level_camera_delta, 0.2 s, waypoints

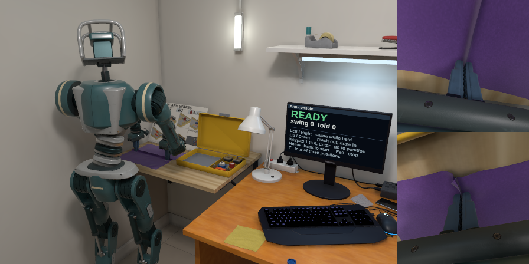R -203 800 1972, -5 100 5, -57 1 -82, 2. L -424 800 2127, -5 100 4, -59 0 -81, 2. Base. Camera 813, -1 31 95, 100 2 0

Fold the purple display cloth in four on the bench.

R501498499499501500501 L499498500500500500501 B500500500
